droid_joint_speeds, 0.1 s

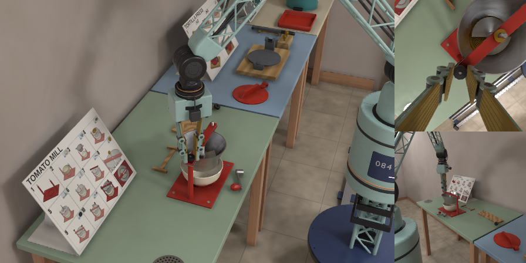R joints 52 39 99 -1 42 89, 518 -624 205, -1 0 -100, -64 77 0, 27. Torso joints 121. Base. Camera 1757 -106 1270, -75 -30 -59, -37 93 0

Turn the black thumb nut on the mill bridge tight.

[-0.01, 0.01, -0.02, -0.05, 0.03, 1.55, 0.90, 0.000, 0.000, 0.000, 0.00]
